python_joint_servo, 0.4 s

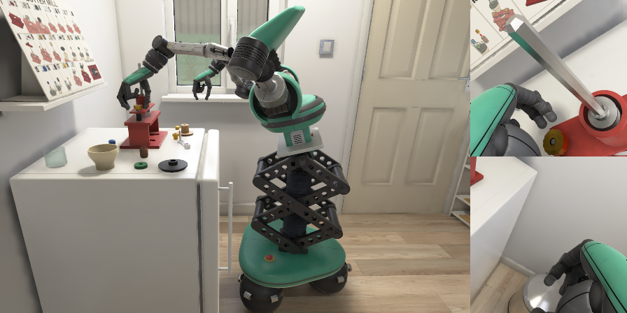R joints 85 49 -40 133 70 -100 60, 459 -104 961, -2 15 -99, 98 20 1, 17, tips 15 24 124, 15 70 125, 7 43 74, -10 41 66, -21 39 60. L joints 1 122 30 106 91 -69 56, 569 351 1002, 1 1 -100, -93 -38 -1, 44, tips 15 -17 124, 24 -76 126, 6 -76 125, -10 -40 66, -21 -39 60. Torso joints 119. Base. Camera 56 1368 1219, 15 -93 -35, -99 -16 2
right.servo_j([1.487, 0.857, -0.693, 2.320, 1.223, -1.739, 1.045])
right.gripper.move(0.017)
right.move_thumb(0.015, 0.024, 0.124)
right.move_index(0.015, 0.070, 0.125)
right.move_middle(0.007, 0.043, 0.074)
right.move_ring(-0.010, 0.041, 0.066)
right.move_little(-0.021, 0.039, 0.060)
left.servo_j([0.017, 2.127, 0.529, 1.842, 1.597, -1.202, 0.984])
left.gripper.move(0.044)
left.move_thumb(0.015, -0.017, 0.124)
left.move_index(0.024, -0.076, 0.126)
left.move_middle(0.006, -0.076, 0.125)
left.move_ring(-0.010, -0.040, 0.066)
left.move_little(-0.021, -0.039, 0.060)
torso.move(0.119)
base.move(0.000, 0.000, 0.000)

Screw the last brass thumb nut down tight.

right.servo_j([1.487, 0.855, -0.696, 2.316, 1.221, -1.738, 1.044])
right.move_thumb(0.015, 0.025, 0.124)
left.servo_j([-0.033, 2.142, 0.534, 1.751, 1.615, -1.174, 0.917])
left.gripper.move(0.036)
left.move_index(0.024, -0.077, 0.125)
